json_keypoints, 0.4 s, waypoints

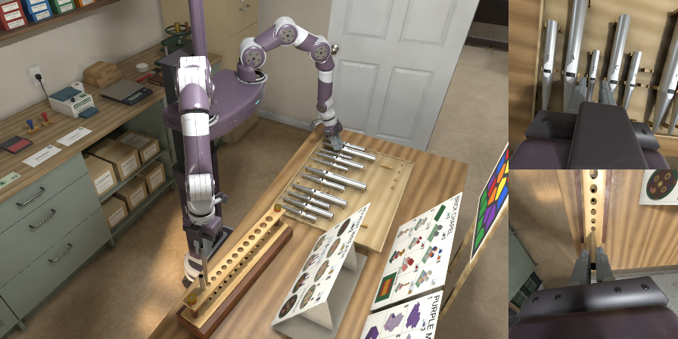R 351 -594 302, 0 -9 -100, 100 8 0, 15. L 427 383 75, 42 0 -91, 0 -100 0, 26. Base. Camera 810 -1109 1147, -38 67 -63, 87 49 0
{"right": {"points": [350.8, -584.0, 421.8, 333.7, -595.9, 302.3, 368.8, -592.9, 302.2]}, "left": {"points": [376.5, 383.0, 183.7, 426.8, 359.9, 74.7, 426.7, 406.1, 74.7]}, "base": [0.0, 0.0, 0.000]}

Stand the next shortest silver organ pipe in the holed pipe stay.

{"right": {"points": [351.4, -584.1, 410.8, 337.8, -596.8, 291.4, 365.8, -594.4, 291.3]}, "left": {"points": [376.6, 383.5, 183.4, 427.0, 360.1, 74.6, 427.0, 406.3, 74.4]}}
